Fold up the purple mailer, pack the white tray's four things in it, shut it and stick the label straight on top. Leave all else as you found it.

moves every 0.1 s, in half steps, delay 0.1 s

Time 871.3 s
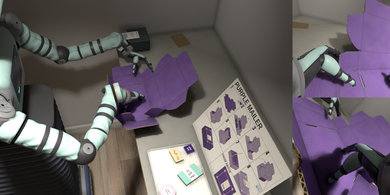C548 R482772474503600502576496565081t513489603i518589604m503590605e442729387 L493768527521556420410479462081t513511603i517411604m504410605e392747534

L485488483
Rt501503501 L468478467500498500500e468524485
R496512497m500499502 L458468467498496500500e460528486
L455464473496496499500e461524492
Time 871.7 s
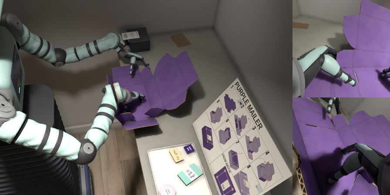C548 R482772474503600502576497565081t513489603i518589604m503590604e442729387 L488765523522556420411479461081t513510603i517410604m504410605e388749533

L460464467490496498500
L467468459484496497500i501501500
L480476449479496494500
L489486441475494491500e474516478
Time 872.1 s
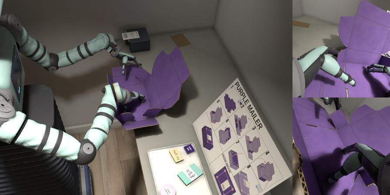C548 R482772474503600502576497565081t513489603i518589604m503590605e442729387 L480757513527546416412477459081t513510603i517412605m504410605e378756528

Rm501498501 L500498439475494491500e479512484
L512508441477494493500e489508485
L522518449483494495500i501497499e500502490
Rm501497502 L527524458489496496500i500496499e507498493
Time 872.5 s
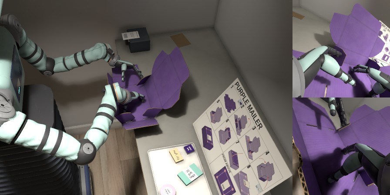C548 R482772474503600502576497565081t513489603i518589604m503590605e442730387 L482758502533532411412475458081t513510603i518414605m504410605e375758525

L527524469494496499500e514496501
L525522478498496500500e515494507
L516512489e511494506
Rm500497501
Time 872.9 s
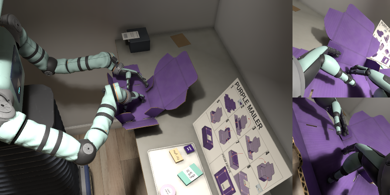C548 R482772473503600502576496565081t513489603i518589604m504590605e442730387 L487763495536528411413475457081t513510603i518410604m504411605e378757525

hold
Lm499500501
hold
hold
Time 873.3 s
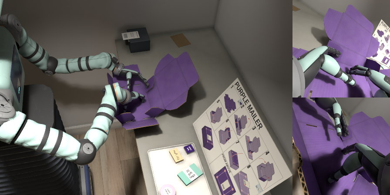C548 R482772474503600502576496565081t513489603i518589604m503590605e442729387 L488763495536528411413475457081t513510603i518410604m504411606e378756525

L485494544m500499500
Rm500496502 L470490588
Rt501503501 L461490602m500499499
L458490600
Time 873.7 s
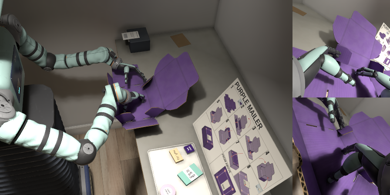C548 R482772474503600502576496565081t513489603i518589604m503590605e442729387 L483762507536528411413475457081t513510603i518410604m503410606e375755532

L447494589500500500500
L436498575504498499500e436496532
L417504536509498496500e417508508
L402510499514498493500e396514487
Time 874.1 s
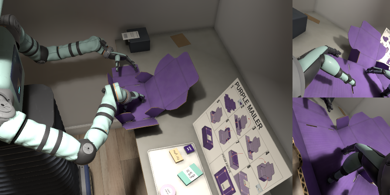C548 R482772474503600502576496565081t513489603i518589604m503590605e442729386 L470761525538530412414477455081t513510603i518410604m503410605e363753542

L396514481516496493500e389512474
Rm501496501 L394514477516496493500e387506465
L394514477516498493500e388498459
L402512470514498493500
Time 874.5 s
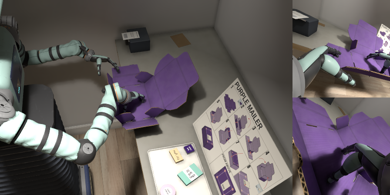C548 R482772474503600502576496565081t513489603i518589604m503590605e442730387 L444765522543539418414489450081t513510603i518410604m503410605e334755535

L439508447509500496500
L484502429507502497500
L527492455502510498500
Rt503503501 L558482487500522500500i501506503e572506547
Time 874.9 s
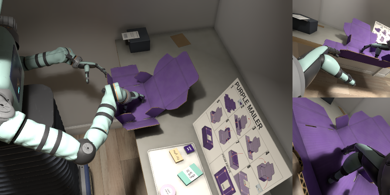C548 R482772473503600502576497565081t511489603i518589604m503589605e442729387 L437766512544542421414494449081t513510603i517404601m503410605e325756526

L571478492500532502500i501510504e596498570
Rt505504501 L573480482500536502500i501511505
L558486463500536500500i500511504
L542492443500536500500i499509503
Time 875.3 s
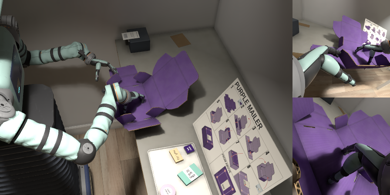C548 R482772474503600502576496565081t512489603i518589604m503588605e442729386 L451762509525542413405494469081t513510603i519408603m503410605e343756538

Rt505505502m501499502 L517504434500536502500i498509503
Rt505506502 L496510438500536502500
L481514453500530500500i499502501
L475514471500524500500i499501500e505502497
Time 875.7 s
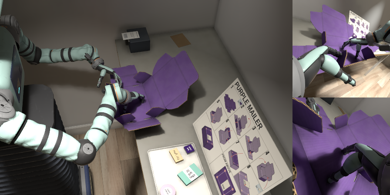C548 R482772473503600502576496565081t513490603i518589604m504589605e442729386 L452763496502542409400494495081t513510603i518415606m503410605e355754542

Rm501499501 L483508484500514500500i500499500
Rt504506501 Li500497499
Rm500500501 Li500496499
Li500496499
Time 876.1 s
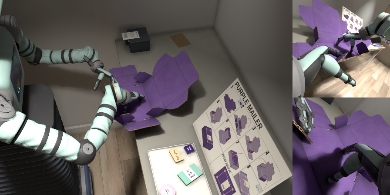C548 R482772473503600502576496565081t513490603i518589604m504589605e442729386 L449765493494542409400494503081t513511603i517415606m503410605e356755541

Li500496498
Rt503506501
Li501498499
Rt503504500 L502500502m500501501
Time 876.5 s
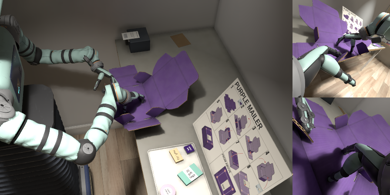C548 R482772473503600502576497565081t514492604i518589604m503589605e442729386 L449765493494542409400494503081t513511603i517414605m503410605e356755541

Rt503502500
hold
Rt504501500 Lm500502500
hold
Rt503502500m501500501 L501498506
Rt502502500 L498496540m500501500
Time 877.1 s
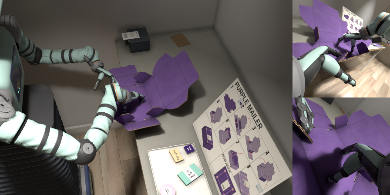C548 R482772473503600502576497565081t514492603i518589604m503589605e442729387 L449765493494542409400494503081t513511603i518414605m504410605e356755542

Rm500501501 L496492579
L498484593
L503472586m500499500
Rt502502500 L515448556498500500500e516476532
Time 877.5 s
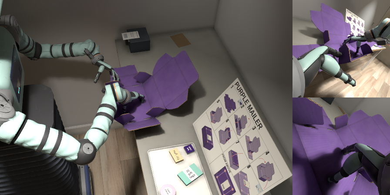C548 R482772473503600502576497565081t514492603i518589604m503589606e442729387 L448763507494542409400494503081t513511603i518414605m504411605e355750549

Rm501501500 L532428523492498498500
L555442503482494496500
L570468496473492493500
L575482493469490490500
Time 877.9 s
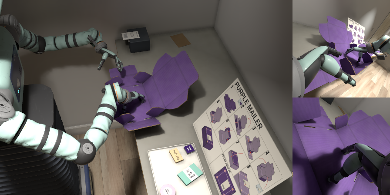C548 R482772473503600502576497565081t514492602i518589604m503589605e442729387 L455751515497536407400496502081t513511603i518414605m504410605e361747553

Rm501501501 L575486493469488490500
Rt501502500 L575488491469488492500
Rm501502501 L576490487469490492500
L573502472476492495500
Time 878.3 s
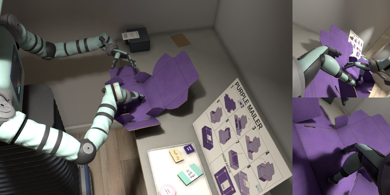C548 R482772473502600502576497565081t514491602i518589604m503589605e442729387 L472747513505513401400503495081t513511603i518414605m504410605e375750544

L566512458484494499500
Rt501503501 L541510467
hold
L502500500500498502500
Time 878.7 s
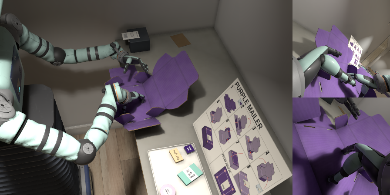C548 R482772473503600502576497565081t514491602i518589604m504589605e442729387 L485748507509500400400504491081t513511603i518414605m504410605e387749535

Rt500503501 L500500502500498502500
hold
hold
Rm501503500
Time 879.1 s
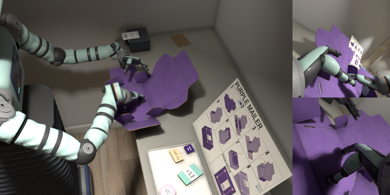C548 R482772473503600502576497565081t514491603i518589604m503589605e442729387 L485748507510500401401503490081t513511603i518414605m504410605e386750535

Rm501503501
hold
Rt500502500
hold
Rm501503500 L500500500
L500512500498496510500
L498524498498492522500
Rt499502500 L491522496498492520500
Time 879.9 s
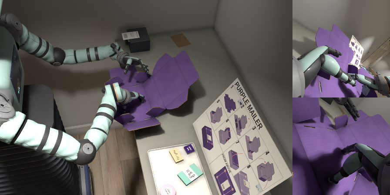C548 R482772473503600502576497565081t514492602i518589604m503589605e442729387 L485749506511500401401500489081t513511603i518414605m504410605e386750535

L479514494500496510500
L467506491499498504500
Rm501504500 L459504490m498501500
L457504489499500506500
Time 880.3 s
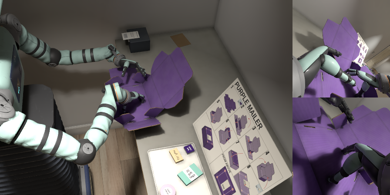C548 R482772473503600502576497564081t513492602i518589604m503590605e442729387 L480752505516500401402491484081t513511603i518414605m507409605e377753536

Rm501503500 L461506490498500510500
L475506493
L492504498497502504500m496501500
L500502500
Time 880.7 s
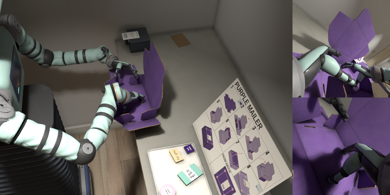C548 R482772473502600502576497564081t513492602i518589604m503590605e442729387 L473753503516501401402488484081t513511603i518414605m506411605e371755537

Lm496500500
Lm496499500
hold
hold
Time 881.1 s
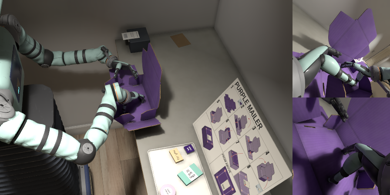C548 R482772473502600502576497564081t513492602i518589604m503590605e442729387 L473753503515500401402488485081t513511603i518414605m504412606e371754537

Lm496498500
hold
hold
R500510500 Lm497498499
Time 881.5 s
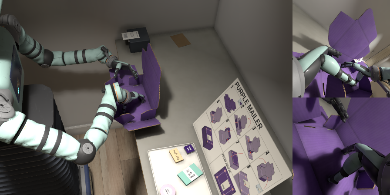C548 R482772473502600502576497564081t513492602i518589604m503590605e442729387 L473753503515500401402488485081t513511603i518414605m503411606e371754537

R502488500
R504458501500500502500
R502424500t500498501m500499500
R490410500500502500500t500497501m499498500
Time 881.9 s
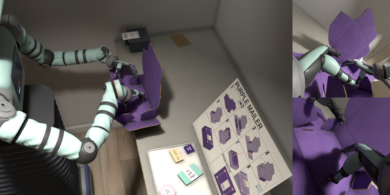C548 R483764474502600501576498564081t513493603i518589604m504592605e444726386 L474753503515500401402488485081t513511603i518414605m504412606e371755537

R464424505502504498500t500497501m499498500
R436446512503504496500e505490503 Lm496497499
R417472516501504496500m500499500
R411496517500504498500 Lm496497499
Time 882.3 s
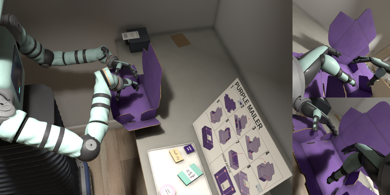C548 R473752475504600503578495562081t512490603i518589604m503590605e446723386 L473753503515500401402488485081t513511603i518414605m504411605e371755537

R434524513502504500500
R464542509
R493542505 Lm496498499
R511530504500500500500
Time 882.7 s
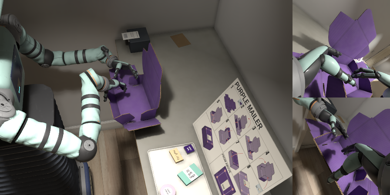C548 R461758478504600504579494560081t513490603i518589604m503590605e442729389 L473753503515500401402488485081t513511603i518414605m504410605e371754537

R522514504
R524504505
R525498505
R525496505 L498504500500500502500
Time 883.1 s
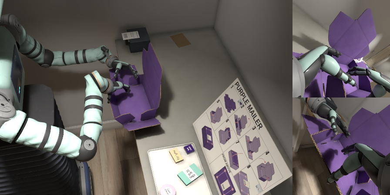C548 R466761480504600503580494560081t513489603i518589604m503590605e442729390 L473753503515500401402488485081t513511603i518414605m504410605e371754537

R527498506 L498510500502500492500
R525498505 L496516499502500480500
R514498503 L495520497503500476500
L496520497502500478500
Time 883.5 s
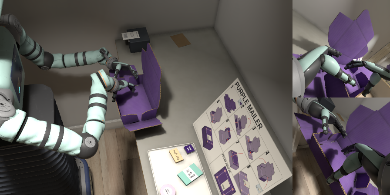C548 R471761481504600503580495560081t513488603i518589604m503590605e443728391 L473755503515500401401499485081t513511603i518414605m504410605e370756534

L498514500500500488500
Rt500502501
L500506500
L500506500500500502500t497500500
Rt499503501 Lm495499500
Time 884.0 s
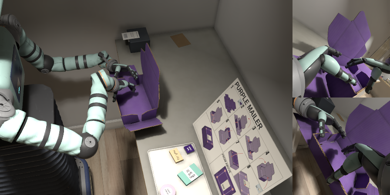C548 R471761481504600503580494560081t513488603i518589604m503590605e443727391 L472756503516500401402508484081t515510603i518414605m504410605e371757529

Lt496501500m494499500
hold
Lt495501499
R498500500t500502501 L502504498t495501499
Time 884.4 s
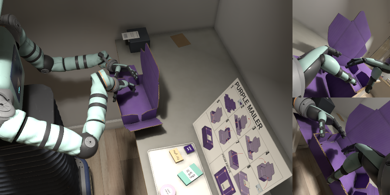C548 R471761481504600503580494560081t512489603i518589604m503590605e443727391 L472756503516501401402509484081t515510604i518414605m504410605e371757529

R493500496 L504504499498500502500t495501499i500497499
R491498496 L508504500498498500500t495501499
Rt500499500 L508504500t494500500
L506504499500498500500m494498499
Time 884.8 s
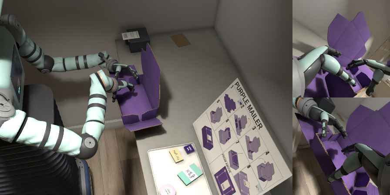C548 R470761480505600504580494560081t512491604i518589604m503590605e443728391 L473756503517500401402510483081t513511603i518413605m504411606e372757529

Rt500498499
hold
L500506500t496501499
Lm495499499
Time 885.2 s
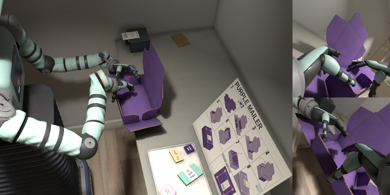C548 R470761480505600504580494560081t512489603i518589604m503590605e443728391 L474756503518501402402511482081t512510603i518412605m503410605e372757528

hold
Lt495500499
R498498498 Lt496501499m495499499
Lm495500500
